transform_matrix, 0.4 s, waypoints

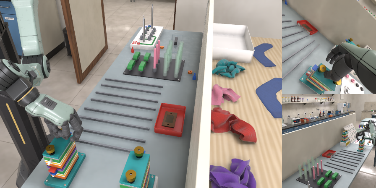R 164 -531 170, 0 0 -100, 91 -42 0, 36, tips 17 30 148, 31 85 150, 9 84 150, -13 48 80. Base. Camera 263 -1124 731, 21 78 -59, 96 -27 -1
matrix: 0.421 0.907 0.000 0.164 0.907 -0.421 -0.003 -0.531 -0.002 0.001 -1.000 0.170; gripper: 0.036; thumb: 0.017 0.030 0.148; index: 0.031 0.085 0.150; middle: 0.009 0.084 0.150; ring: -0.013 0.048 0.080
base: 0.000 0.000 0.000

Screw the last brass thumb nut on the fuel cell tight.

matrix: 0.420 0.908 -0.001 0.154 0.908 -0.420 -0.003 -0.507 -0.003 0.000 -1.000 0.169; gripper: 0.040; thumb: 0.020 0.027 0.149; middle: 0.008 0.084 0.150; ring: -0.013 0.048 0.079
